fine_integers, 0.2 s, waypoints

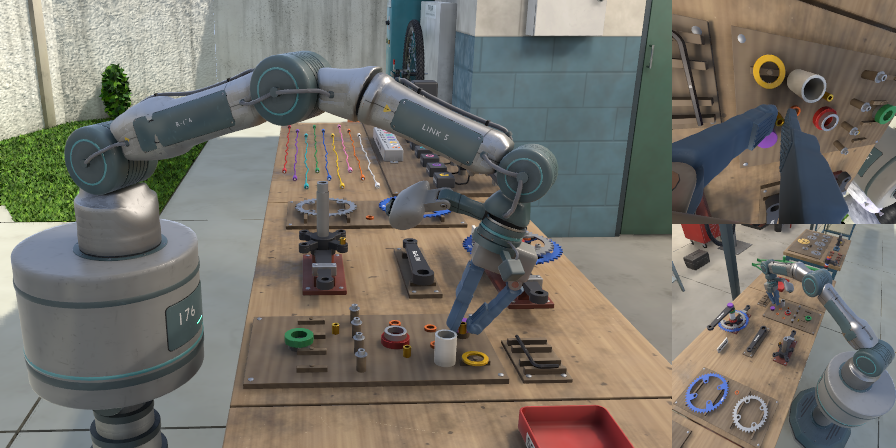R 688 -146 41, -32 -3 -95, -94 -12 32, 10. Base. Camera 756 -1114 513, -25 92 -32, 97 26 0
68755,-14589,4106,21620,-19040,-3239,1041,0,0,0

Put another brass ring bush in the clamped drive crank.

66587,-11885,5099,21322,-19301,-3248,772,4,5,0
